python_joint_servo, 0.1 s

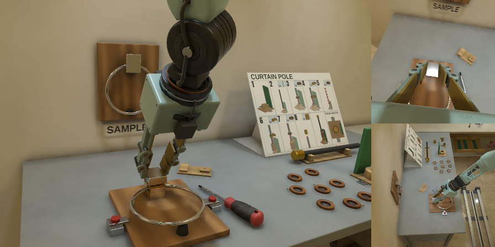R joints 55 53 106 88 26 42, 647 -618 90, 53 0 -85, 1 -100 0, 42. Torso joints 182. Camera 44 -387 383, 86 -43 -28, -43 -90 6
arm.servo_j([0.955, 0.933, 1.845, 1.531, 0.451, 0.733])
arm.gripper.move(0.042)
torso.move(0.182)

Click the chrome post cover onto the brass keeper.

arm.servo_j([0.954, 0.939, 1.845, 1.542, 0.451, 0.722])
arm.gripper.move(0.031)
